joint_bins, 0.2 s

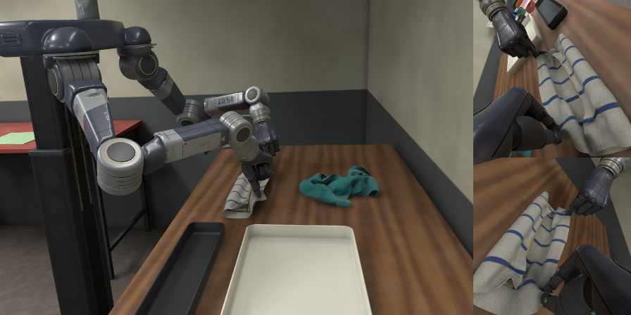R joints 43 58 -85 88 76 -59 -50, 501 -66 914, 21 -1 -98, 9 100 1, 0, tips 15 33 124, 18 45 124, 6 45 63, -10 43 56, -22 42 51. L joints 54 47 -70 86 75 -77 -70, 503 175 915, 20 1 -98, -9 100 -1, 0, tips 13 -39 126, 17 -52 126, 7 -45 63, -10 -43 56, -22 -42 51. Torso joints 635. Base. Camera 639 -1202 1351, -16 95 -28, 99 15 -6

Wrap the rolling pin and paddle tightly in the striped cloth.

156 117 107 170 92 138 146 0 128 128 128 128 128 128 128 128 128 128 128 128 128 128 128 170 105 106 171 109 133 123 0 128 128 128 128 128 128 128 128 128 128 128 128 128 128 128 128 128 128 128
